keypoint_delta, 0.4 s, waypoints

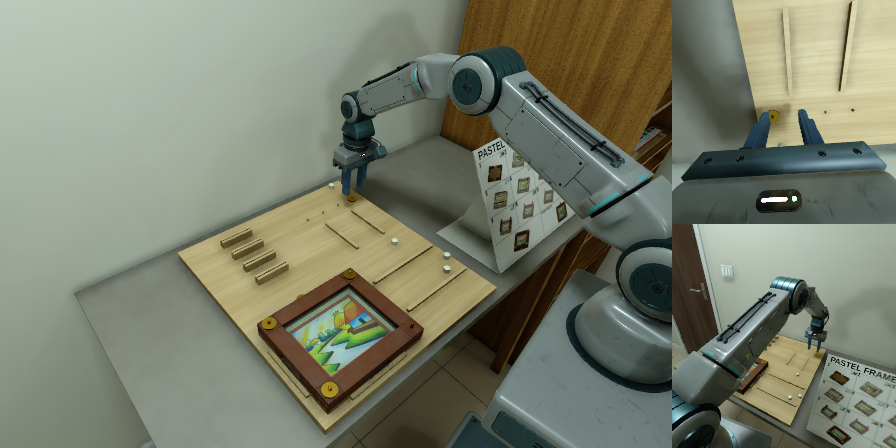R 72 645 946, 0 100 0, -75 0 -66, 41. Base. Camera 731, 3 63 77, 100 -4 0

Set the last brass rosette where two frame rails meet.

R503523534500500501500500501 B500500500
